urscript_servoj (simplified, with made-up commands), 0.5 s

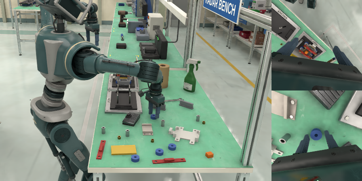R joints 95 61 -120 108 -96 65 -132, 413 -305 874, 0 0 -100, 0 100 0, 49. L joints -15 127 37 123 -51 84 -132, 328 256 1162, 0 0 -100, 0 100 0, 110. Torso joints 430. Base. Camera -500 -1425 1619, 53 75 -39, 83 -56 3
right: servoj([1.6589, 1.0668, -2.0913, 1.8859, -1.6699, 1.1360, -2.3123])
right: rq_move(142)
left: servoj([-0.2702, 2.2116, 0.6507, 2.1536, -0.8945, 1.4660, -2.2977])
left: rq_move(0)
set_torso([0.430])
set_base([0.000, 0.000, 0.0000])

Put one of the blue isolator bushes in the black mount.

right: servoj([1.6202, 1.0491, -2.0977, 1.8596, -1.6893, 1.0999, -2.3100])
left: servoj([-0.2740, 2.2154, 0.6518, 2.1505, -0.8937, 1.4644, -2.2986])
